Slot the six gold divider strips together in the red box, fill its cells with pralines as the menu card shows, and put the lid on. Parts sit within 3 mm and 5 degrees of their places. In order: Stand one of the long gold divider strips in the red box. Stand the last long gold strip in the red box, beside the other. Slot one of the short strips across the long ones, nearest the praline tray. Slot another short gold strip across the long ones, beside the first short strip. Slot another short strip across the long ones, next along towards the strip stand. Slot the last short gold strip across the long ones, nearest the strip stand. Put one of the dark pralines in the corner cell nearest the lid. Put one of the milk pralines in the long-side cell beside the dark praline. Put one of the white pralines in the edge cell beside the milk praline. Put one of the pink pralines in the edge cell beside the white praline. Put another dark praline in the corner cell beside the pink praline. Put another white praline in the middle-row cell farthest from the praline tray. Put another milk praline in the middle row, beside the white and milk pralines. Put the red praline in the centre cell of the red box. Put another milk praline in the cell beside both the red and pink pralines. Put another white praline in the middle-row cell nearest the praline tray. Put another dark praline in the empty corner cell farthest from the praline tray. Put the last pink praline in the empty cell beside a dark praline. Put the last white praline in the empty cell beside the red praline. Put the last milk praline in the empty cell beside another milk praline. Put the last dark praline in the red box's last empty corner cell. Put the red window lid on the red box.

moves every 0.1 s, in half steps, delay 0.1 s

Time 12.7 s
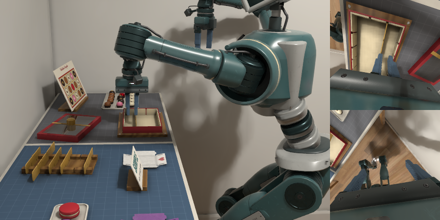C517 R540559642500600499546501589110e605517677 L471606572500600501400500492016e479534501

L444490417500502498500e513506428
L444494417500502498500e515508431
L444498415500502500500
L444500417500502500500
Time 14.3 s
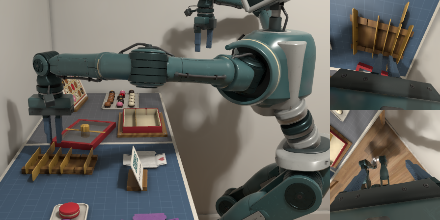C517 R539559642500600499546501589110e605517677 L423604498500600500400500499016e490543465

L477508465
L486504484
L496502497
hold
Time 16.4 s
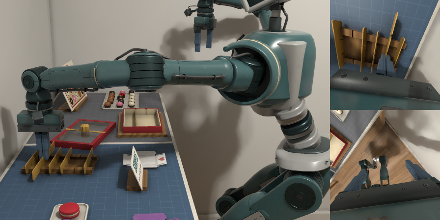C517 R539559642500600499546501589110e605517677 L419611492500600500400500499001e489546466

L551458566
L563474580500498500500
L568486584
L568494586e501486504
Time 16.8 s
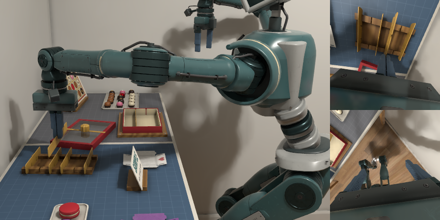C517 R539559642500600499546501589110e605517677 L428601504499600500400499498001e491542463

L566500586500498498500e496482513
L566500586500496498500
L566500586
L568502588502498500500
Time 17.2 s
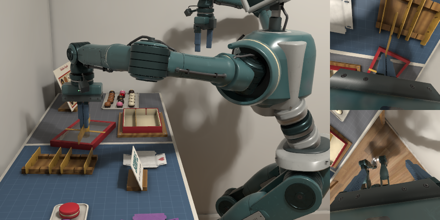C517 R539559642500600499546501589110e605517677 L443601523500600500400500496001e490539466

L568502586
L568500586500498500500e482480545
L566500586500496500500e481474555
L566500586
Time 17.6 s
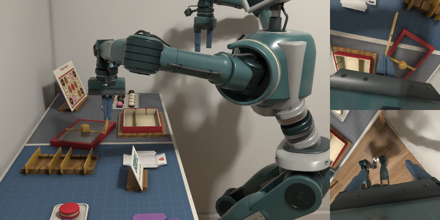C517 R539559642500600499546501589110e605517677 L458601543500600500400500495001e486536474

L566500586502498500500
L566502586502498500500
L566506584500498500500
L561510577500498500500
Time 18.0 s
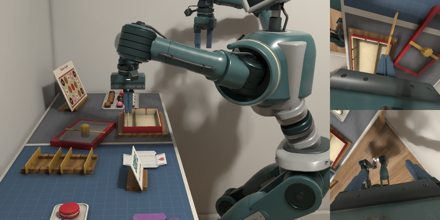C517 R539559642500600499546501589110e605517677 L472601562500600501400500493001e482532489

L551516568e493492570
L539518551502498500500e497494555
L527518535
L513512519
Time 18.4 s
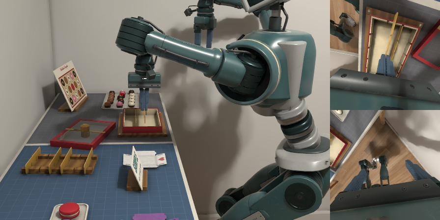C517 R539559642500600499546501589110e605517677 L484604577500600501400500492001e480531504

hold
hold
L500500500
hold
L502508500
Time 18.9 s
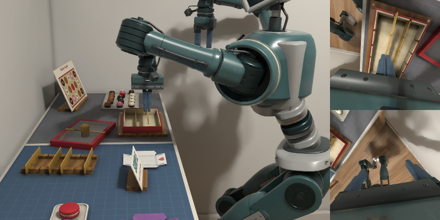C517 R539559642500600499546501589110e605517677 L485605580500600501400500491001e480531507

L502514498
L500518498
L498516500
L500516500
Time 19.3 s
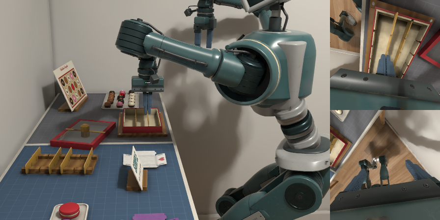C517 R539559642500600499546501589110e605517677 L486608580500600501400500492001e479532507

L500518500
L500518500
L500516500
L500514500
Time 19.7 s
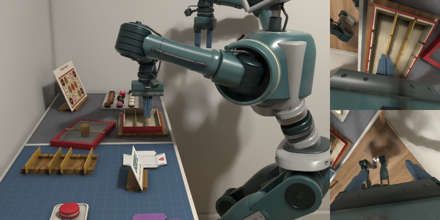C517 R539559642500600499546501589110e605517677 L486612580500600501400500492001e479534508

L500514500
hold
hold
hold
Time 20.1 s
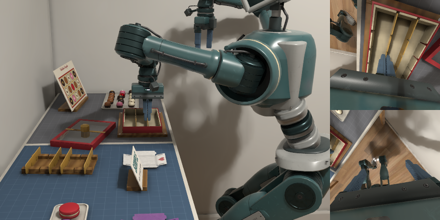C517 R540559642500600499546501589110e605517677 L486614580500600501400500492001e479535508

L500506500500500500515
hold
hold
hold
hold
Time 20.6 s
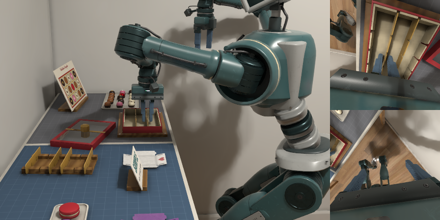C517 R539559642500600499546501589110e605517677 L486615580500600501400500492016e478536508

hold
L497486496
L494464487
L485454466
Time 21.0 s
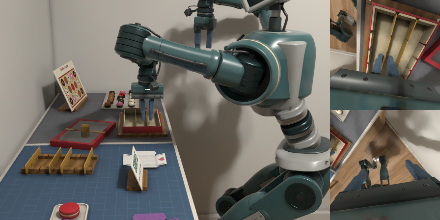C517 R539559642500600499546501589110e605517677 L485612579500600501400500492016e479535507

L473460435500502498500
L464474414e514494409
L459486407500502500500e520500407
L459492407
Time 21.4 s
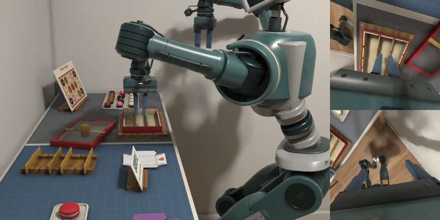C517 R539559642500600499546501589110e605517677 L479605564501600502400501493016e481532493

L459498405498502500500
L459500405498504500500
L459500405
L459500407498502498500
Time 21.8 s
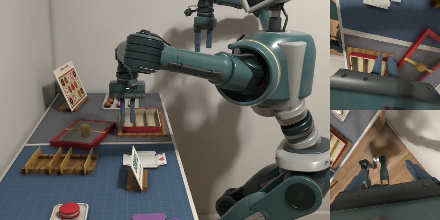C517 R539559642500600499546501589110e605517677 L470604543500600501400500495016e487536472

L459500407498504498500e539524432
L459500405e540524440
L459500407500502500500e541524446
L459502407e540526452
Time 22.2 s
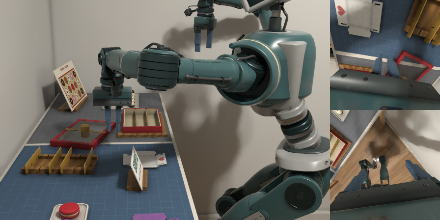C517 R539559642500600499546501589110e605517677 L461604521501600501400501497016e496542457

L457502407498502500500e537526459
L460502411498502500500e532522467
L465504420498502500500
L473506435
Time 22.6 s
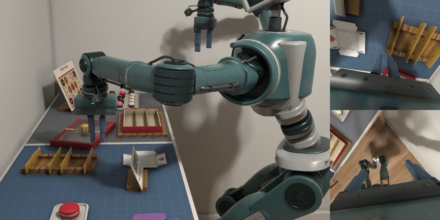C517 R539559642500600499546501589110e605517677 L452604501500600500400500498016e504548448

L479510450500502500500
L486508470
L494502489
L498500498
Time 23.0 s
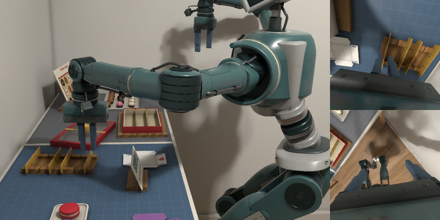C517 R539559642500600499546501589110e605517677 L449606492501600500400501499016e507551445

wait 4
L502500502
hold
L500500502
hold
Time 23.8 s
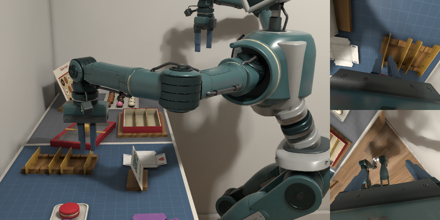C517 R539559642500600499546501589110e605517677 L449606492500600500400500499016e508551445

hold
L500518500
L500536500
L500540500
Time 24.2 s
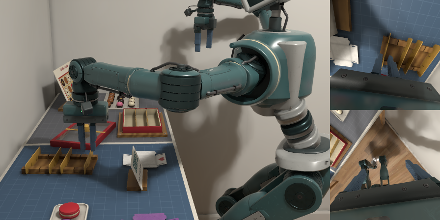C517 R540559642500600499546501589110e605517677 L449608492500600500400500499016e507551445

L500530500
L500518500
hold
hold
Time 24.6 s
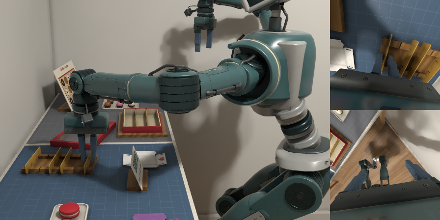C517 R539559642500600499546501589110e605517677 L449614492500600500400500499016e507551446

L500498500500500500484
hold
L500500500
hold
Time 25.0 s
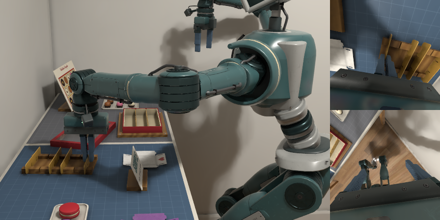C517 R539559642500600499546501589110e605517677 L449614492500600500400500499002e507551446

hold
hold
L502472500
L503446506500502500500
L511442537500512502500
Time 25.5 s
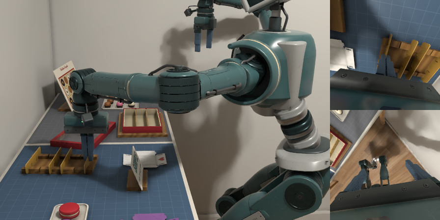C517 R539559642500600499546501589110e605517677 L449612492500600500400500499001e507551446

L521454570500526500500
L527470585498534500500e468470531
L528484587500534500500e466468535
L526492585500534500500e465472539
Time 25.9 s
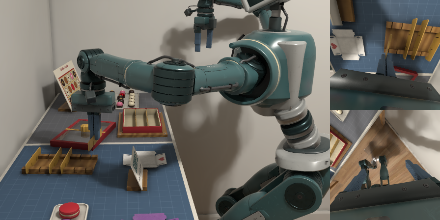C517 R539559642500600499546501589110e605516677 L453602505500600500401500516001e503547449

L525496583500536500500e465472543
L527500583502536500500
L525500579502534500500
L524500577500536500500
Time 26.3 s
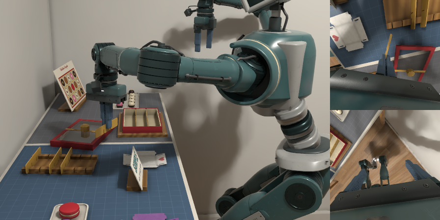C517 R539559642500600499546501589110e605517677 L458601524499600500409500542001e495541458

L522500576500536500500
L524500575502536500500e471478558
L524500573502534500500
L522498574500534500500
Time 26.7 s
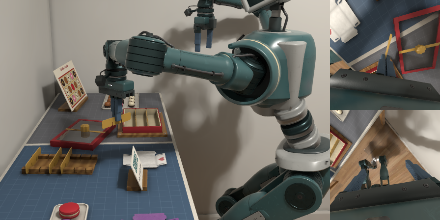C517 R539559642500600499546501589110e605517677 L464601541500600500424500565001e488536471

L522500576500534500500
L524500577502534500500
L524500577502536500500
L525500579500536500500e486488575
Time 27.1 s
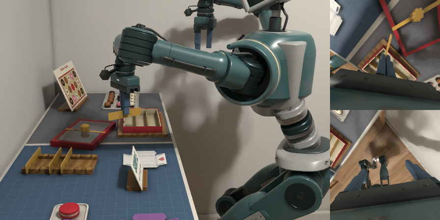C517 R539559642500600499546501589110e605517677 L469601558500600501443499582001e483534485

L525500581500536500500
L525502583502534500500
L526506585502534500500
L525512581500532500500
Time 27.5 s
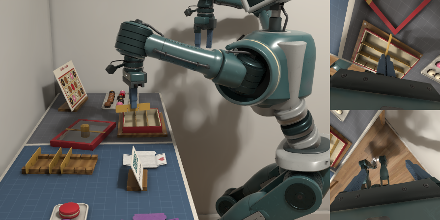C517 R540559642500600499546501589110e605517677 L474601576500600501468499595001e480533502

L524516572500526500500
L518518556502520500500
L511518539502514500500
L507510519500508500500
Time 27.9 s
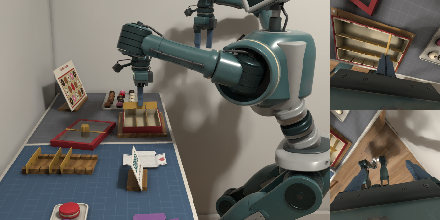C517 R539559642500600499546501589110e605517677 L479604592500600501488499599001e479535518

hold
L500500500
hold
hold
hold
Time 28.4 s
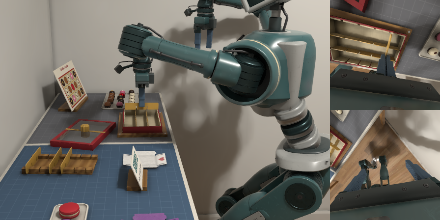C517 R539559642500600499546501589110e605517677 L480606594500600501492499600001e479536520

hold
L498500498
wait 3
L500502500e502492500
L498506500
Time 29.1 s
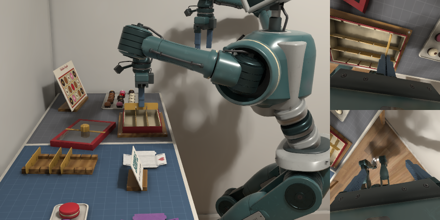C517 R539559642500600499546501589110e605517677 L479606594500600501492499600001e479536520

L498510500
L500512498
L500514500
L500516500
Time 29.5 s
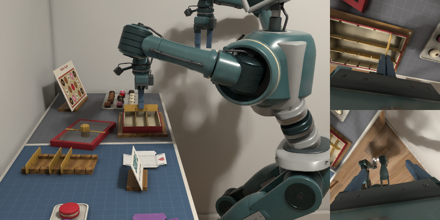C517 R539559642500600499546501589110e605517677 L479607594501600501492499600001e479536520

L500516500
L500518500
L500520500
L500520500
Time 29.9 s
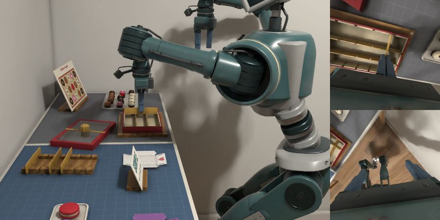C517 R540559642500600499546501589110e605517677 L479611594500600501492499600001e479538521

L500518500
L500516500
hold
hold
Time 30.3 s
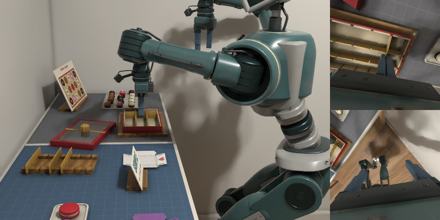C517 R540559642500600499546501589110e605517677 L479614594500600501492499600001e479540521

hold
L500502500500500500515
hold
hold
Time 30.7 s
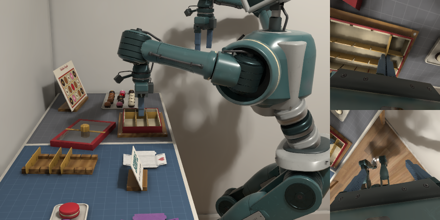C517 R540559642500600499546501589110e605517677 L479615594500600501492499600004e479540521

hold
L500494498500498500500
L497474490500496500500
L489454475500490500500
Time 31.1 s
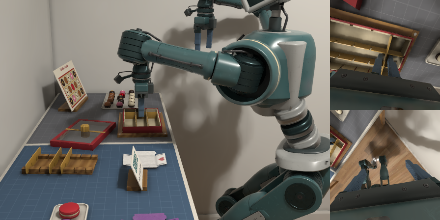C517 R539559642500600499546501589110e605517677 L479614594500600501491499600016e479540521

L474454445500480500500
L463466418500470500500
L458480409500464500500
L458490409500462500500e506492412
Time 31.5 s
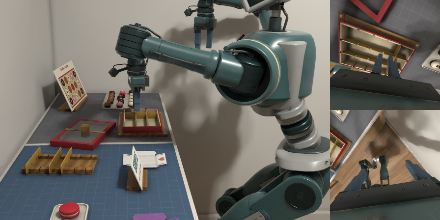C517 R539559642500600499546501589110e605517677 L474606583500600501477499597016e479535509

L458496411500462500500e511494416
L460498413500462500500
L460500414498462500500
L463502416498462500500
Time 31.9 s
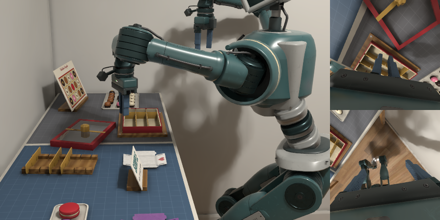C517 R539559642500600499546501589110e605517677 L465604563500600502450499586016e481535490

L463500420500462500500
L463500420500462500500
L463500420498464500500e523506446
L463500420498464500500e524508450
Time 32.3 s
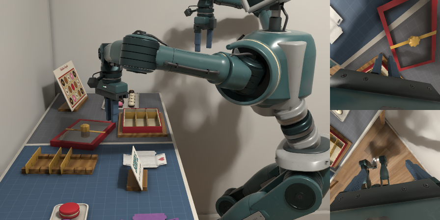C517 R539559642500600499546501589110e605517677 L457604545500600501427499568016e485538475

L463500420500462500500e524512452
L463500418500462500500e524512456
L461500418498464500500
L461500416498464500500
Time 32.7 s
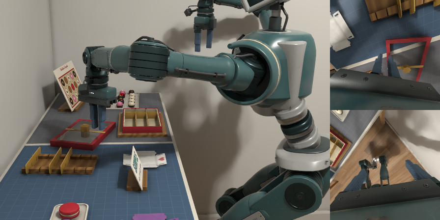C517 R539559642500600499546501589110e605517677 L449604526500600501410499545016e491540464

L458500411500462500500
L458500409500462500500
L460502414500466500500
L466504424500472500500
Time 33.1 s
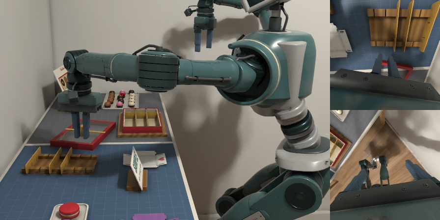C517 R539559642500600499546501589110e605517677 L440604507500600501401500517016e496544457

L471508437498478500500
L480510456498486500500
L489506479500492500500
L497502494
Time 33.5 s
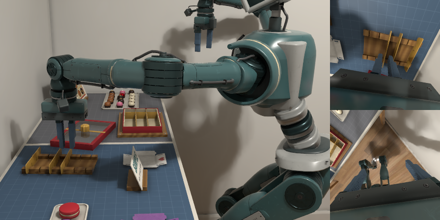C517 R539559642500600499546501589110e605517677 L434606493500600500400500500016e498546454

hold
L500500500
L500502500
L500518500
L500534502e498500502
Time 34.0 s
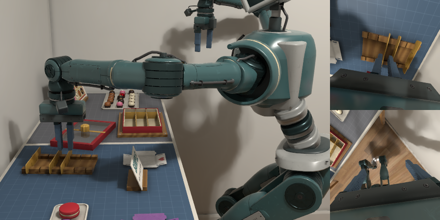C517 R539559642500600499546501589110e605517677 L434606492500600500400500499016e498546454

L500536500e495500505
L500528500
L500518500
hold
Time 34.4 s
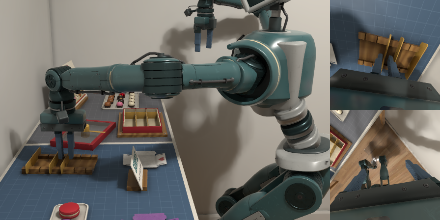C517 R539559642500600499546501589110e605517677 L434613492500600500400500499016e498547454

hold
L502500500500500500484
hold
L500500500
